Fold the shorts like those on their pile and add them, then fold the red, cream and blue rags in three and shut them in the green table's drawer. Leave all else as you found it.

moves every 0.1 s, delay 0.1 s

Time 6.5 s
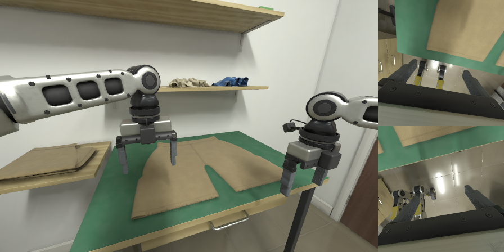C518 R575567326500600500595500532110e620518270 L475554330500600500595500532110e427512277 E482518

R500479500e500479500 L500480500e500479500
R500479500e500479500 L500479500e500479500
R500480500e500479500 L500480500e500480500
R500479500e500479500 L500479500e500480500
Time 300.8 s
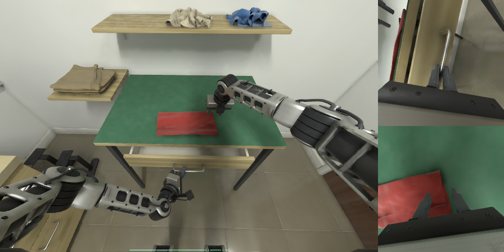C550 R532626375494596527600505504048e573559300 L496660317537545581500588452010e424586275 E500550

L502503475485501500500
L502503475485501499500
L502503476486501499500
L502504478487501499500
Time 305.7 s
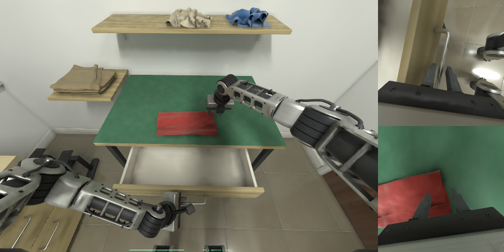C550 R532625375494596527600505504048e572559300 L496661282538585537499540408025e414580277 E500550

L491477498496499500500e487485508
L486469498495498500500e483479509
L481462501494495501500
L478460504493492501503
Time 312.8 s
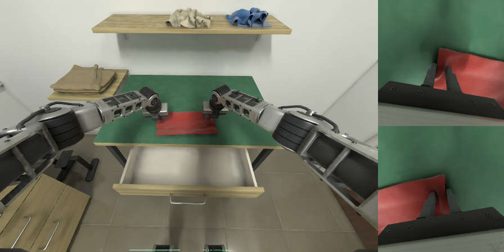C550 R528636379493594533600506504025e563563300 L464635376505594533600494504024e427560299 E500550

R495504499 L504504500
R497504500499500500494 L505504499500500500491
R495504500 L506504499499500500491
R497504499499500500495 L505505499499500500493
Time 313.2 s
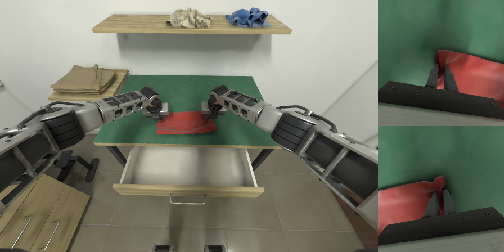C550 R527636379493594533600506503013e562563300 L465635376504594534600494504014e428560299 E500550

R496504499 L506504499
R496504499500499500495 L504504499499500500495
R495504499500499500495 L504504499499500500495
R495504499 L505504499499500500495
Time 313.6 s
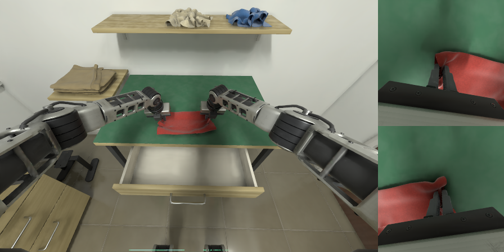C550 R526636379493594533600506503008e561563300 L466635376504594534600494504011e429560300 E500550

L505503499
R495503499
hold
R496504499
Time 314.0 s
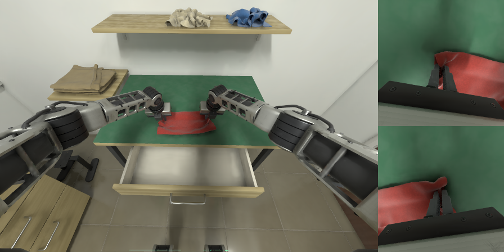C550 R525635379494594533600505504007e561563300 L467635376504594534600495504010e429560300 E500550

hold
hold
R497499499 L503499499
R497493498 L503494498
R498485497 L502485498
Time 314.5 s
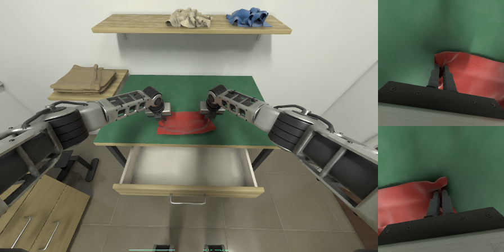C550 R525635379494594533600506504007e561563300 L467635376504594533600495504010e429560300 E500550

R500477496 L502476498
R501472495499500500500 L501472497499500500500
R501469494 L501471495
R501467491499500500490 L501468493499501500500
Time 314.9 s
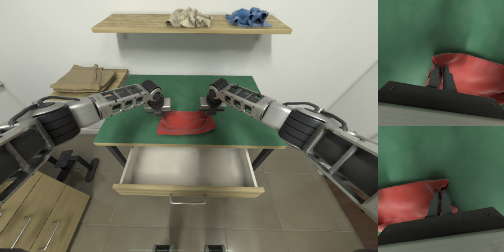C550 R524627377493595532600506504005e567561300 L468626374504594533600494504010e425556300 E500550

R501467488498501500500 L502467489498501500500
R502468486 L501467487498501500500e485483500
R502472484498501500500 L501471485498501500500
R502479482 L501479483498501500500
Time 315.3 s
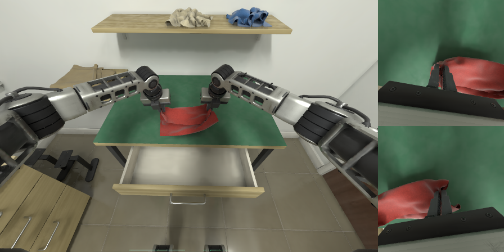C550 R525613372493595530600506503005e575557300 L469613370505595531600494503010e419550300 E500550

R502486480498500500500e516494497 L502487481498501500500
R502492477497500500500 L501493478498501500500
R502496474497500500500 L502496475497500500500
R501499469496501500500 L502498471497500500500
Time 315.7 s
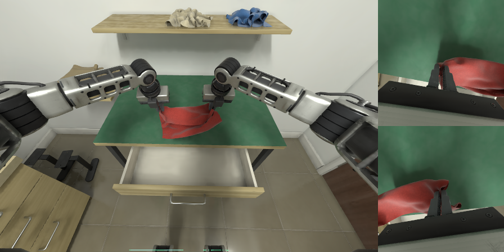C550 R526606364494596528600506502005e582554299 L469606362505596529600494502010e413547298 E500550

R502499467496501500500 L501499468497501500500
R502499465497500500500 L501499466497501500500
R501499465497500500500 L502499466496501500500e487498493
R501499466497500500500 L502500468496501500500
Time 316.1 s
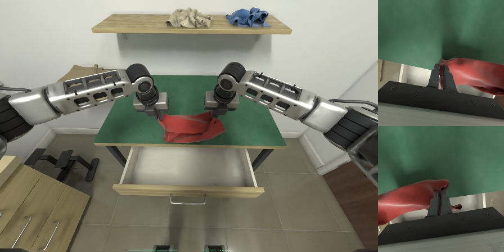C550 R527605350494597524600506501005e589556295 L470605349505597525600494501010e407548295 E500550

R501501468496501500500 L501501470497501500500
R501503471496501500500e510501493 L501503471497501500500
R501506472496500500500 L500506473496501500500
R501511473496500500500 L501511474496501500500
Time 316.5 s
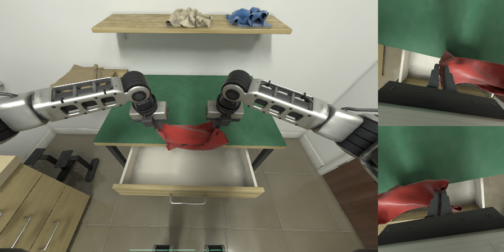C550 R527605336494598520600506500005e594558291 L471605336506598520600494500010e403548292 E500550

R501516473496500500500 L501516475496500500500
R501520475497500500500 L501520476496500500500
R501523475497500500500 L501523476496501500500
R500524477497501500500 L501524478497501500500
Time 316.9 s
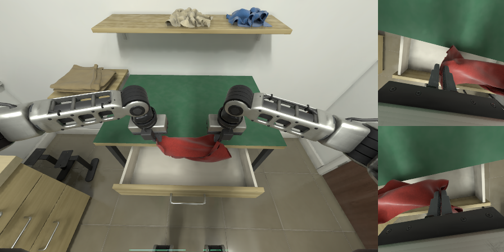C550 R528611325494599515600506500005e597561287 L471611325506599515600494500010e401551289 E500550

R500523480497501500500 L501523481498501500500
R500518485497500500500 L500518485498501500500
R500512490 L500512491
R500506495 L500506496499500500500
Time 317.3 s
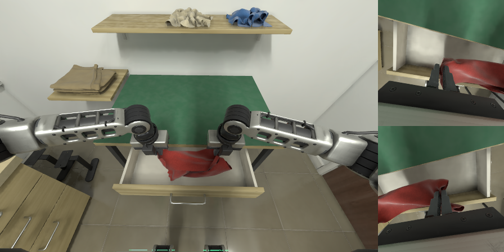C550 R528621316494599510600506499005e598565284 L471621317506599511600494498010e401556287 E500550

hold
hold
R500500500 L500500500
hold
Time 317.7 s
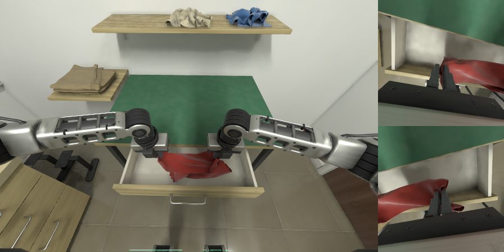C550 R528622315494599510600506499005e598566283 L471622316506599510600494499010e401557286 E500550

hold
hold
L500500499e500497502
hold
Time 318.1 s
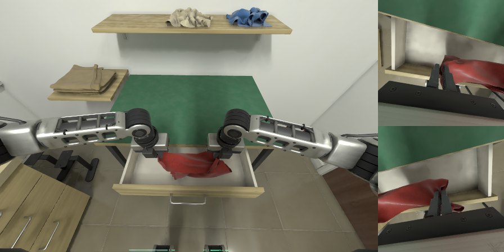C550 R528622315494599510600506499005e598566283 L471622316506599510600494499010e401557286 E500550

L500500500
hold
hold
hold
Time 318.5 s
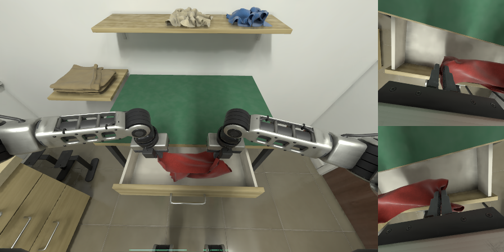C550 R528622315494599510600506499005e598566283 L471622316506599510600494499010e401556287 E500550

hold
hold
hold
hold
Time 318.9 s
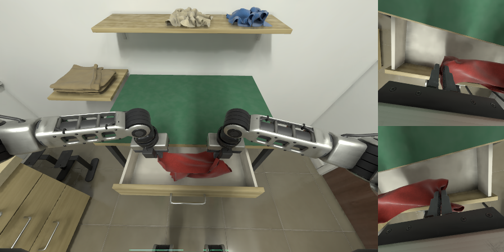C550 R528622315494599510600506499005e598566283 L471622316506599510600494499010e401556287 E500550

hold
R500494500 L500494500
R500487501 L500487501501500500500
R500478502501501499500e502489506 L500477502502500500500
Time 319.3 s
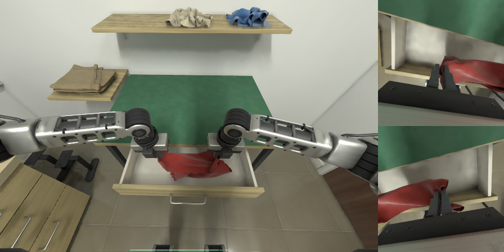C550 R528621315494599510600506499005e598566283 L471621315506599510600494499010e401555287 E500550

R501471503502501499500 L500470503502500501500
R501466505503500499500 L500466505502500501500
R501466507 L500466507502499500500
R500467509502500500500 L500467509502499500500
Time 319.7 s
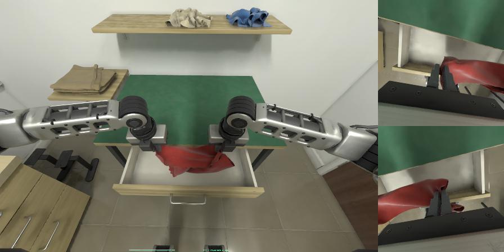C550 R528610317495599513600505499005e599561286 L471610317506599513600495498010e400551288 E500550

R500469510503501500500 L500469511503500501500
R500472511503501499500 L501472511503500501500
R500475512503500499500 L500475512503500500500
R500477517504500500500 L500477518504500500500
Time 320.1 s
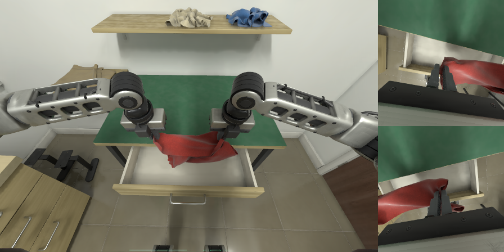C550 R528597321495598517600505498005e598556289 L471597321505598517600495499010e400545290 E500550

R500478522505500500500 L500478522505500500500
R501479528505500500500 L501478527506500500500e505486507
R500479532506500500500 L500479532506500500500
R500481535506501500500e494486509 L500481535506499500500
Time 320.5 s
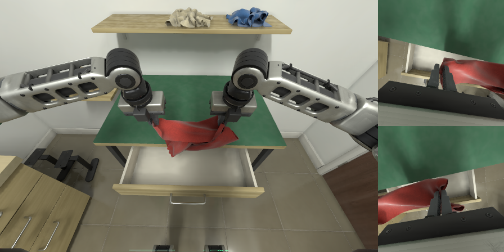C550 R528587330496597523600505499005e596551293 L471587330505597524600495499010e401540293 E500550

R501484537506501500500 L501484537506499500500
R501489537506500500500 L501488537506500500500
R500492536506500500500 L501492536506500500500
R501496536506500500500 L500496536505500500500
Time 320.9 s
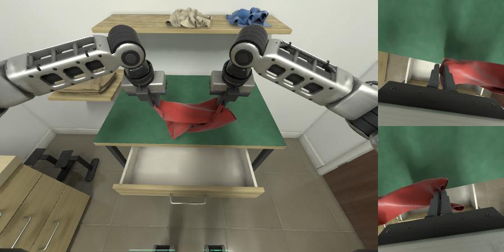C550 R528580345496595531600505499005e593547296 L472580345505595531600495499010e405537296 E500550

R501500537505500500500 L500500537505500500500
R501503540504500500500 L501503540504500500500
R500505542504501500500 L501505542504499500500
R500506543505501500500 L500507543504499500500e519498509
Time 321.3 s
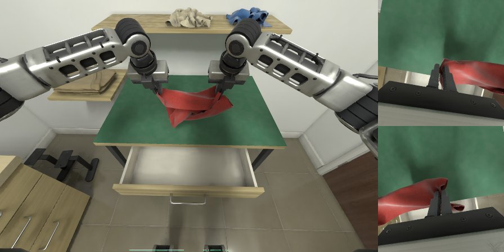C550 R528580361496593537600505499005e588545299 L472580361505593537600495499010e411537299 E500550

R501508543505500500500 L500508543505500499500
R501509543505500500500 L500508543505500500500
R501510540504500500500 L501510540505500500500
R501511536504500500500 L501511535505500500500
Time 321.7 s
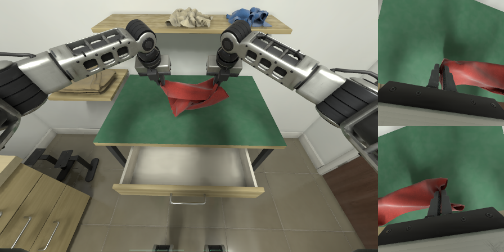C550 R529583379496590542600505499005e579545303 L472583380505590543600495499010e420537303 E500550

R500511530505500500500 L500512530504500500500
R500512523505501500500 L500513523504500500500
R500514515504501500500 L500514515504500500500
R499518505500500500500e494502500 L500517505501500500500
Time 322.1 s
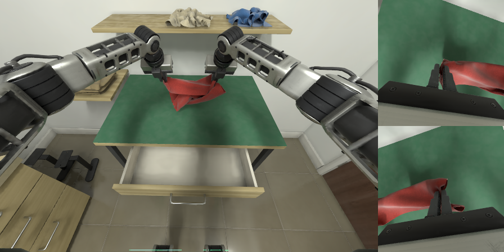C550 R529588392497588548600505498005e570545305 L472588393505588547600495499010e430539306 E500550

R499521496497500500500 L500521497496500500500
R500525489494500500500 L501527489494500500500
R500531483493500500500 L500531483493500500500
R500534479492499500500 L499534479493500500500
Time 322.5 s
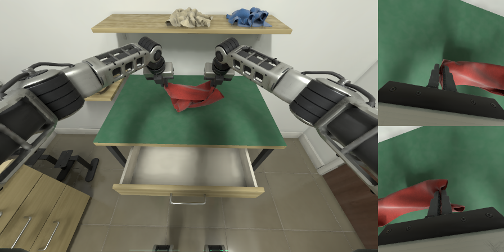C550 R529597392497589545600505498005e568547305 L472596392505589545600495499010e433543306 E500550

R500534476492499500500 L499534477493500500500
R500532475492500501500 L499533475492501500500e492511495
R500530474493500500500 L500530474492501500500
R500526474493500500500 L500525474492500500500
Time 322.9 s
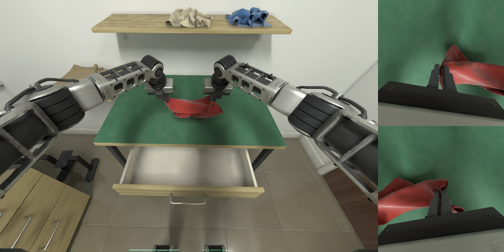C550 R529611382496594535600505499005e570554302 L472611383505594535600495499010e430549304 E500550

R499522473492500500500 L500522473492500500500
R500519472492500500500 L499519471493500500500
R499518470492499500500 L499518469493501500500
R500516469493499500500 L499516469493501500500
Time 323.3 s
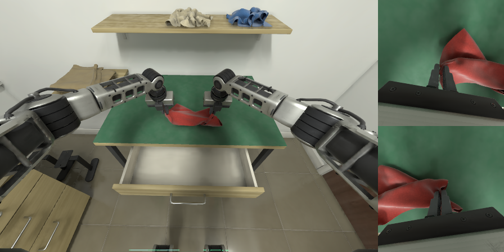C550 R529621370496597524600505498005e573559299 L472620371505597525600495499010e426554301 E500550

R500513471494500501500e513506493 L500514472493500500500
R500510477495500500500 L500510477494500500500
R500506485496500500500 L500506484496500500500
R500503492
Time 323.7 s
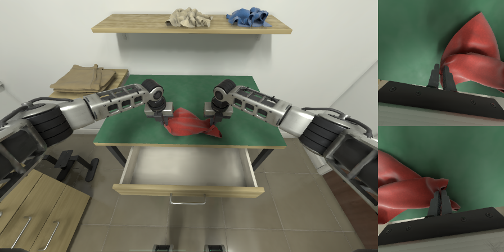C550 R529626359496599516600505499005e578562296 L472626359505599516600495499010e422557298 E500550

R500500497 L500501498
hold
hold
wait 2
R501505500
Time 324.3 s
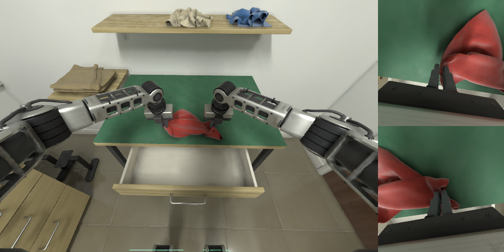C550 R529627357495599514600505498005e579563296 L472627357505599514600495499010e421557298 E500550

R502509500500499500523
R504509500
R505504500500500501505
R505499500
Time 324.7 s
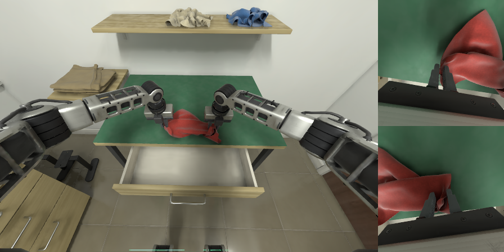C550 R530630357495599514600505499030e579564295 L472627357505599514600495499010e421557298 E500550

R503495500
R502491500
R502487501500500500504
R502485501
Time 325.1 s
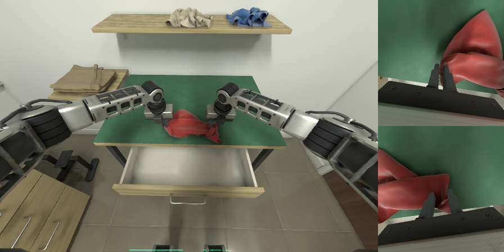C550 R531627357495599514600506499034e581563295 L472627358505599514600495499010e421557298 E500550

R501485501
R501486501
R501486501
R500491500
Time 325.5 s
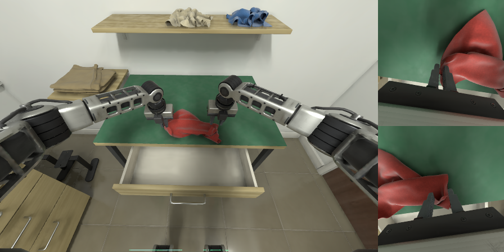C550 R532621357495599514600506499034e582561296 L472627358505599514600495499010e421557298 E500550

hold
hold
hold
R500500500500497499500
R500500500501494499503
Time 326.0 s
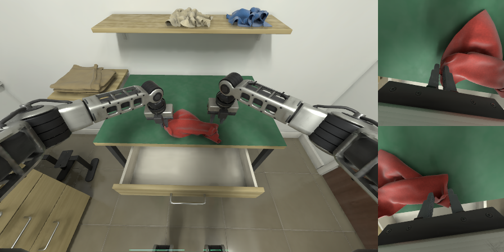C550 R532620357495599514600506499034e582560296 L472627358505599514600495499010e421557298 E500550

R500499500501489499500
R500499499501486499500
R499499499501483499500
R499499499501482498500
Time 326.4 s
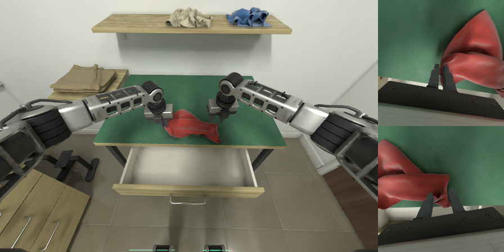C550 R532619357494599514599504516037e583560296 L472627358505599514600495499010e421557298 E500550

R499499500501481498500
R498499499501481498500
R499499499500482498500
R499499499500482499503e501495502
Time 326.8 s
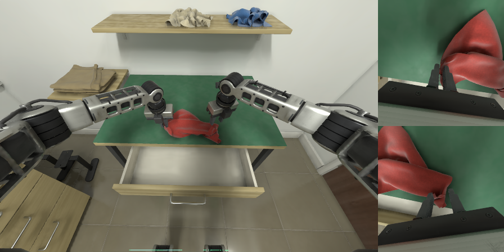C550 R531619356493599513590501543037e584559296 L472627358505599514600495499010e421557298 E500550

R499500499501481499500
R499500499501481498500
R498500499501482498500
R498499499501482498500
